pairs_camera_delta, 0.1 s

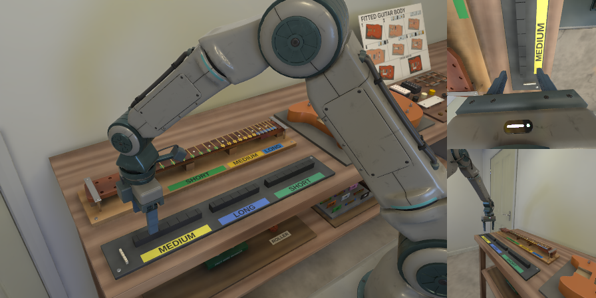R -171 148 780, -3 80 60, 58 50 -64, 64. Base. Camera 650, 3 -81 -59

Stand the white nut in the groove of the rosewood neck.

position x=-29 y=+30 z=-25 rotation rx=-0.3 ry=-0.2 rz=-0.6 | base forward=+0 left=+0 turn_left=+0.0
